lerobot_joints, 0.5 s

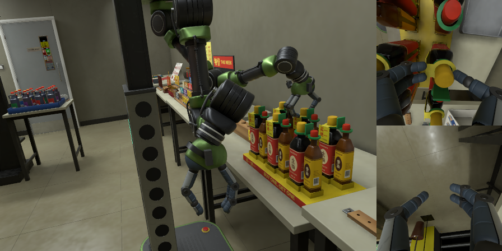R joints 97 4 114 -41 -104 -99, -40 -641 196, -3 -21 -98, 99 -17 1, 42, tips 0 -30 145, 12 29 147, -12 29 146. L joints -58 37 72 -35 -85 -128, 478 -274 235, 4 3 -100, 100 -1 4, 44, tips 0 32 130, 12 -30 130, -12 -29 131. Torso joints 674. Base. Camera -192 -1118 536, 23 93 -29, 96 -27 -10
{"right_j1.pos": 96.9, "right_j2.pos": 4.4, "right_j3.pos": 114.4, "right_j4.pos": -41.4, "right_j5.pos": -104.3, "right_j6.pos": -98.7, "right_grip.pos": 33, "right_thumb_x.pos": 0.0, "right_thumb_y.pos": -30.0, "right_thumb_z.pos": 145.0, "right_index_x.pos": 11.5, "right_index_y.pos": 28.8, "right_index_z.pos": 146.7, "right_middle_x.pos": -11.5, "right_middle_y.pos": 28.6, "right_middle_z.pos": 146.4, "left_j1.pos": -57.6, "left_j2.pos": 36.9, "left_j3.pos": 72.4, "left_j4.pos": -35.4, "left_j5.pos": -85.2, "left_j6.pos": -128.2, "left_grip.pos": 35, "left_thumb_x.pos": 0.0, "left_thumb_y.pos": 31.8, "left_thumb_z.pos": 129.6, "left_index_x.pos": 11.5, "left_index_y.pos": -29.5, "left_index_z.pos": 130.5, "left_middle_x.pos": -11.5, "left_middle_y.pos": -29.3, "left_middle_z.pos": 130.7, "t1.pos": 673.5, "forward.pos": 0.0, "left.pos": 0.0, "turn_left.pos": 0.0}

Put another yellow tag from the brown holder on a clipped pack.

{"right_j1.pos": 96.9, "right_j2.pos": 4.5, "right_j3.pos": 114.4, "right_j4.pos": -41.4, "right_j5.pos": -104.3, "right_j6.pos": -98.7, "right_grip.pos": 33, "right_thumb_x.pos": 0.0, "right_thumb_y.pos": -29.5, "right_thumb_z.pos": 145.1, "right_index_x.pos": 11.5, "right_index_y.pos": 28.9, "right_index_z.pos": 146.6, "right_middle_x.pos": -11.5, "right_middle_y.pos": 28.5, "right_middle_z.pos": 146.2, "left_j1.pos": -57.5, "left_j2.pos": 37.2, "left_j3.pos": 73.1, "left_j4.pos": -35.4, "left_j5.pos": -85.9, "left_j6.pos": -128.7, "left_grip.pos": 37, "left_thumb_x.pos": 0.0, "left_thumb_y.pos": 33.8, "left_thumb_z.pos": 129.6, "left_index_x.pos": 11.5, "left_index_y.pos": -31.6, "left_index_z.pos": 130.5, "left_middle_x.pos": -11.5, "left_middle_y.pos": -31.4, "left_middle_z.pos": 130.6, "t1.pos": 673.5, "forward.pos": 0.0, "left.pos": -0.1, "turn_left.pos": 0.0}
